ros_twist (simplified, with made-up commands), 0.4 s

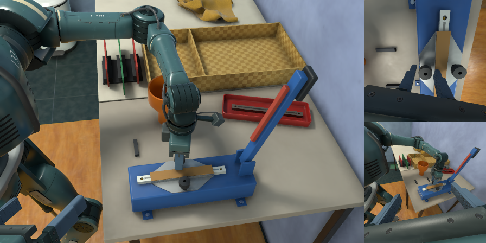R 301 -243 359, 20 90 -39, 93 -5 38, 110. L 467 76 93, 0 0 -100, 6 -100 0, 39. Base. Camera 517 -490 847, -6 67 -74, 99 13 4

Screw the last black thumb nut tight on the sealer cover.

right_twist: {linear: {x: 0.000, y: 0.000, z: 0.000}, angular: {x: 0.00, y: 0.00, z: 0.00}}
right_gripper: {position: 0.110}
left_twist: {linear: {x: 0.000, y: 0.000, z: 0.000}, angular: {x: 0.00, y: 0.00, z: 2.06}}
left_gripper: {position: 0.039}
cmd_vel: {linear: {x: 0.000, y: 0.000}, angular: {z: 0.000}}
